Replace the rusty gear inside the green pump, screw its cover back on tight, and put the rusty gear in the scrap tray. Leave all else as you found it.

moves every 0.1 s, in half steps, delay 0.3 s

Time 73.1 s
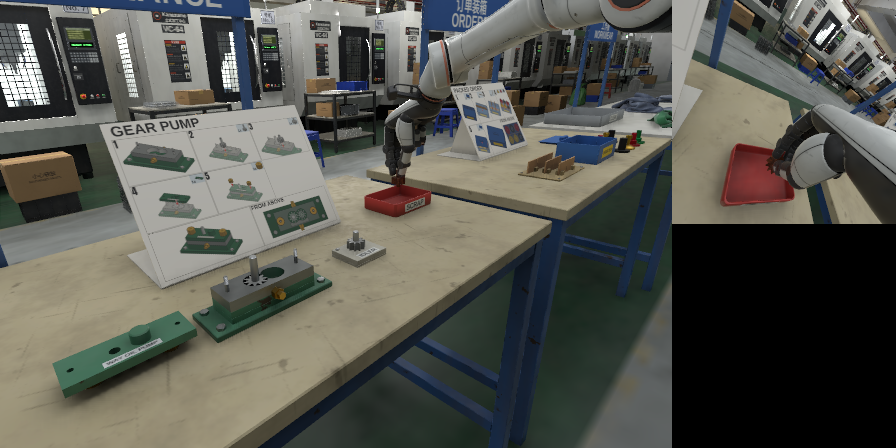C521 R534560497497600508468491594000t522556676i534577677m509575678r485561579l469560572e581483364

R499498497
R497498496
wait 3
R501502498
R501508498
R502520496
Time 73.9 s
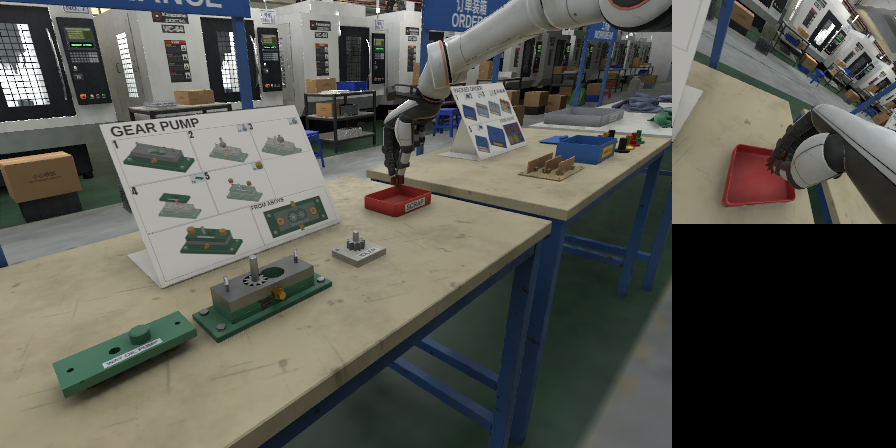C521 R533560497497600508468491594000t522556676i534577677m509575678r485561579l469560572e580483364

R502528496
R501534498
R501534498
R501528498
R501520498
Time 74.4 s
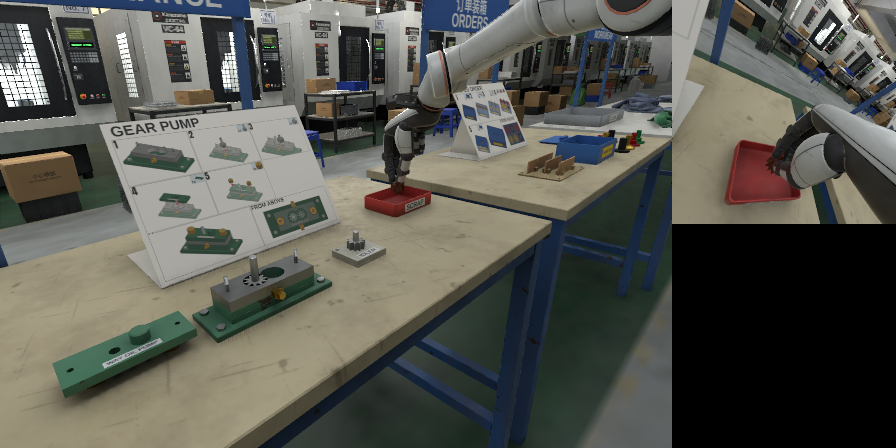C521 R533566497497600508468492594000t522556676i534577677m509575678r485561579l469560572e580484365

R501510498
R501502498
R501498498
hold
hold
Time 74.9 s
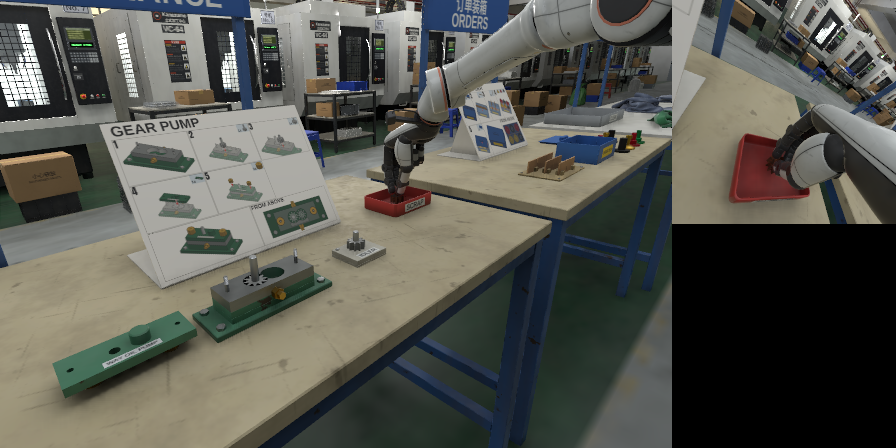C521 R533572497497600508468491594000t522556676i534577677m509575678r485561579l469560572e580486366

Rt500508498i499496499m499497498r500500501l501499501
Rt500502499i499501500m499502499r501497504l502497504
Rt500495500i500505500m500507500r500497508l501498507
Rt500493500i500506500m500508500r500497512l501498507
Rt499492501i500506500m501508501l500499505
R501498498t500496501i500503501m500504501r500500506
Rm500501500l500500502
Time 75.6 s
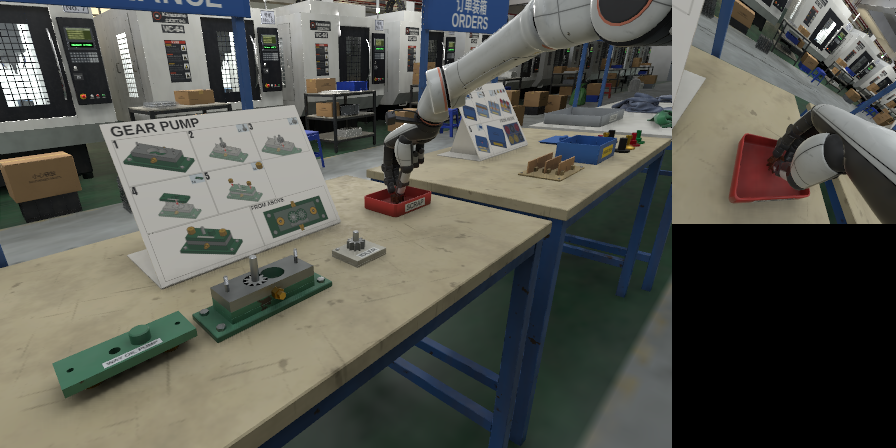C521 R533572497497600508468491594005t522554676i534580678m509579677r486558585l470557577e580486366

Rm500499500l500500502
Rr500500501l500500502
Rl500500502
hold
R502494496t500495500i500505500m500505500l501499501
R502490496l501499501
R500478496
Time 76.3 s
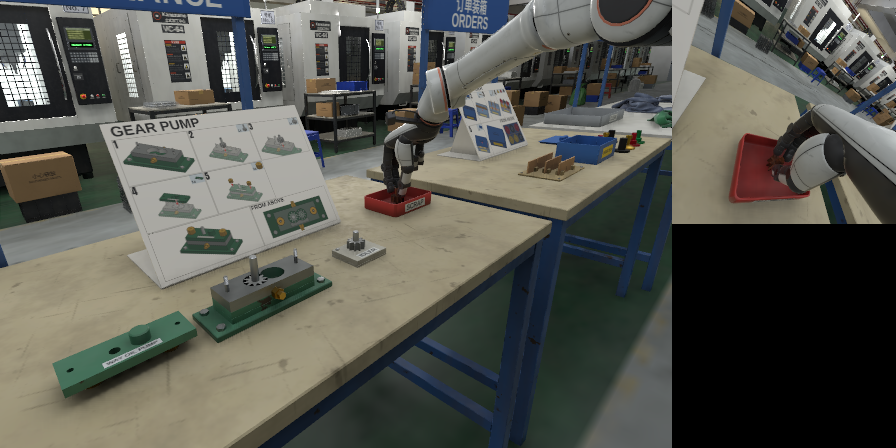C521 R533573497497600508468491594015t522548677i534584679m509584678r486557594l469556583e580486366

R497466492t500499500
R491456476
R484452455
R471456429
R463468405
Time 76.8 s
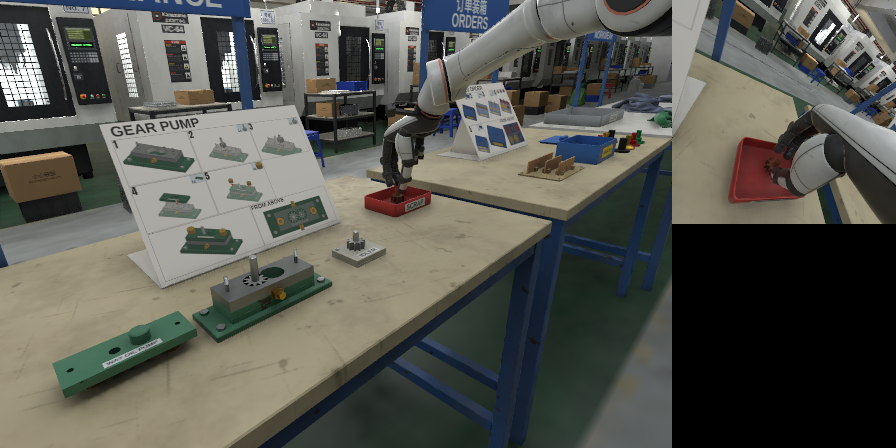C521 R533567495497600508468491594024t521544677i534589679m509589678r486557594l470555584e580484365

R456484387498502499500
R454494381
R452498380
R453500379
R453500379496502498500
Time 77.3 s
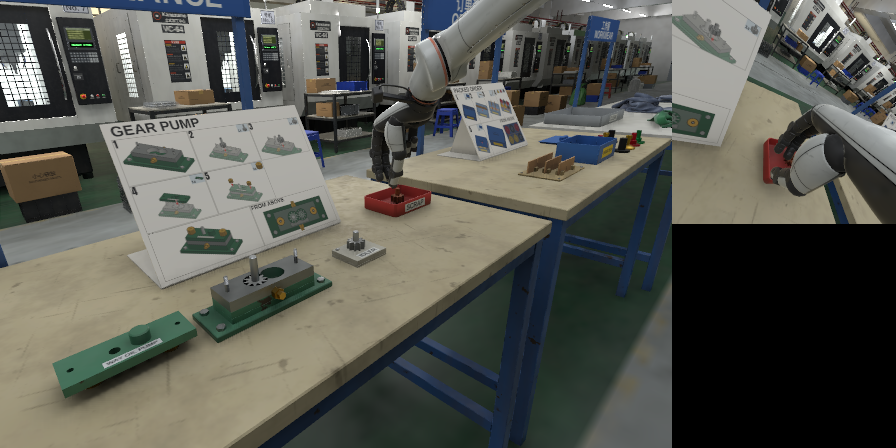C521 R523559472496599509469490595024t521544677i534589679m509589678r486557594l470555584e579465349

R452500380
R456504387
R462510398
R469514419
R479514446
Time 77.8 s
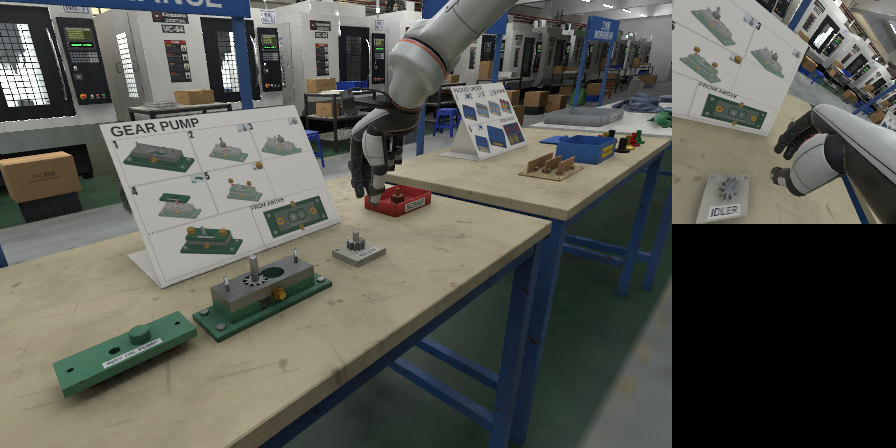C521 R510559440497599510471490595024t521544677i534589679m509589678r486557594l470555584e578452329

R490512469
R499508488498502499500
hold
hold
hold
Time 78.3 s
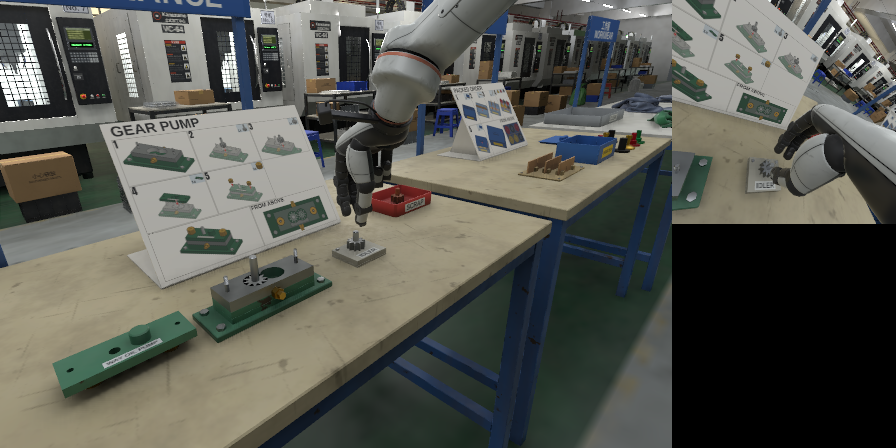C521 R503562424497600509471491595024t521544677i534589679m509589678r486557594l470555584e577448321

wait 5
R503498499
hold
hold
R501504503t500502500i500498500
R500512504t500506499i499496499m500498499r500500498l500500499
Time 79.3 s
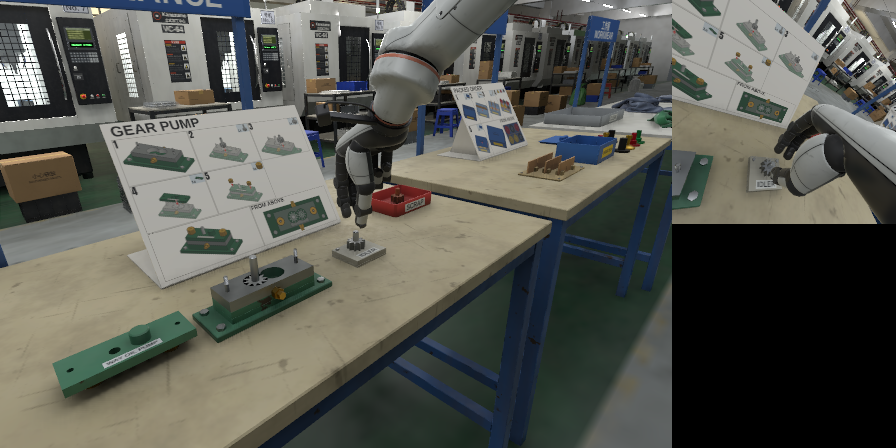C521 R503563424498600508471491595024t521544677i534589679m509589678r486557594l470555584e577449321

R500522504t500503500i500496500m500498500r500500499l501500500
R500530504t500503499i500498499
R500530504t500505498i500497499m500497499r500500498l500501498
R501526503t500502500i500497500m500496500r500500501l500500501
R502516501t500501501i500497501m500496501l500500501
R503508499i500497501m500497501
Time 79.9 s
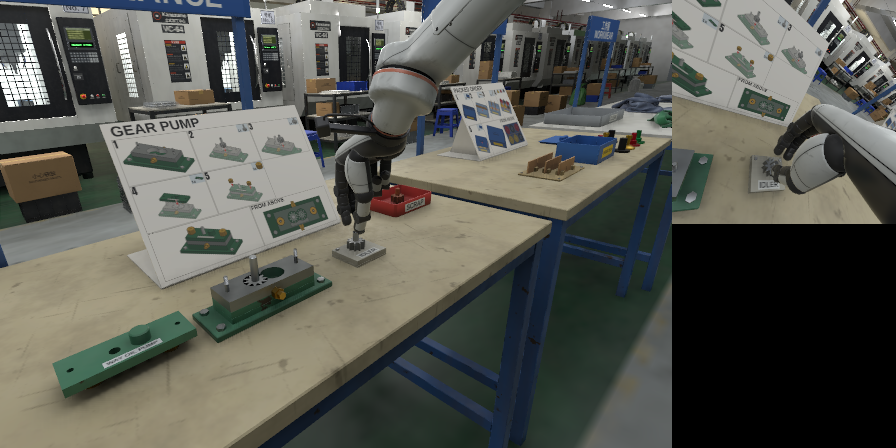C521 R503568425498600508471492595017t522548676i534585678m509587678r486557593l470555584e575450324

Rt500503501i500494500m500495500
R501500498500498500500t500504500i500494500m500494500
R501498498t500505500i500493500m500495500
Rt500506500m500495500
Rt500504499i499498499m500499499r500500499
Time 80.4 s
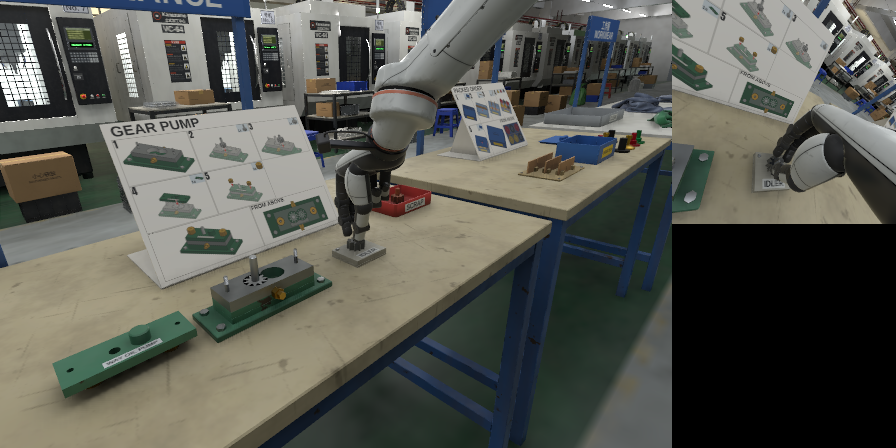C521 R503572426498600508471491595009t522551677i534581679m509582678r486557594l470555585e573452326

Rt500507497i499498498m500497498r500500497l500501497
Rt501510496i499497498m499496497r500500496l501500496
Rt501507497r500500496l501501496
Rt500507498i499496499r500500496l501501496
Rm500495498r500500496
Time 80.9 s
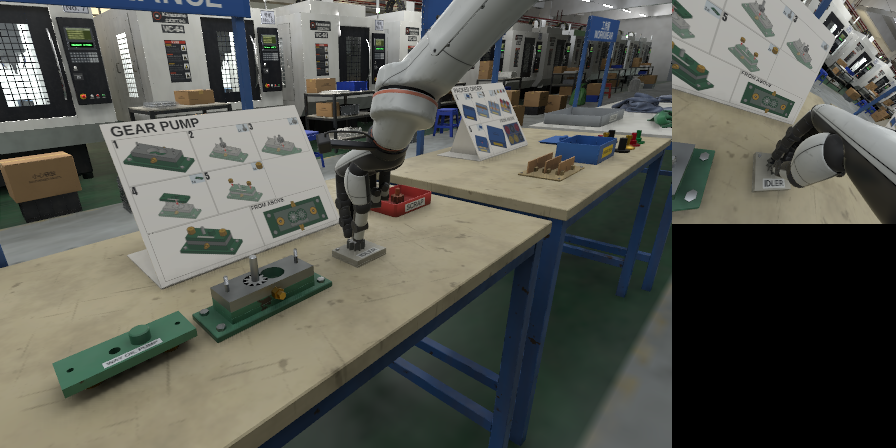C521 R503572426498600508470491595002t522554677i534576678m509578678r486557593l470556584e573452326

Rr500501496l501501497
R503496499r500501496l500501497
R503494499
R503488499m500496498r499501496l500501497
R503482499
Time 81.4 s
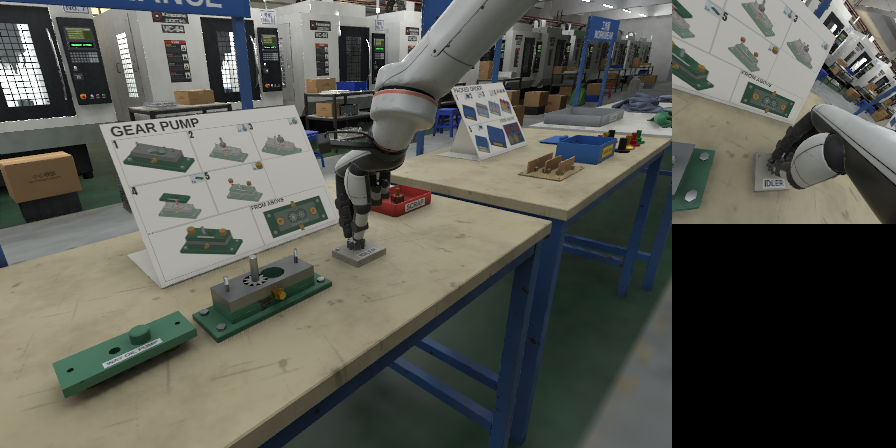C521 R503572426498600508470491595000t521555676i533575678m509577678r486557587l470557578e573452326

R503472499r500501497l500501497
R503464499r500502498
R500462500t501509498m500495498r500502498
R500466500t501510497i499496498
R500474500t501511496i499495498m500494497r499502499
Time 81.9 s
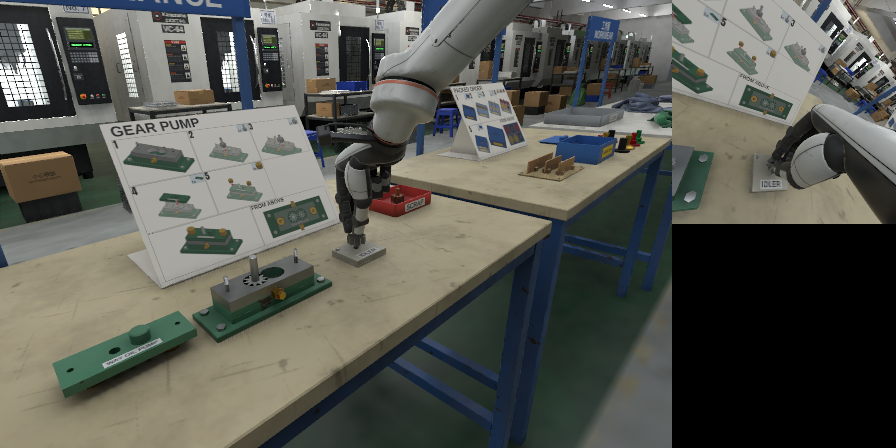C521 R503569426498600508470491595000t521555676i533575678m509577678r486558582l469559574e574451324

R503480499
Rt500510497
R503496499
hold
hold
